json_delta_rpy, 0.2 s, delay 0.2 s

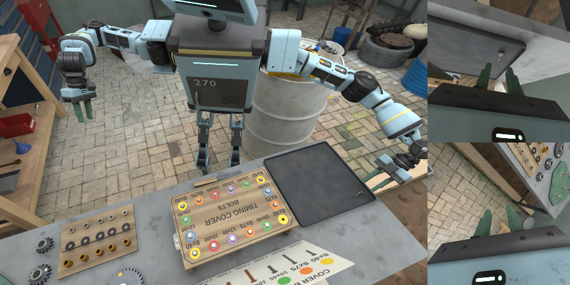R 344 -498 267, 43 0 -90, 89 -16 42, 33. L 394 648 67, 33 -55 -77, 88 48 3, 32. Base. Camera 885 102 838, -63 -10 -77, -13 99 -2

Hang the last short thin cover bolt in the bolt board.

{"left": {"position": {"x": 0.1, "y": 0.0, "z": -0.3}, "rotation": {"roll": -0.1, "pitch": 0.1, "yaw": 0.1}}}
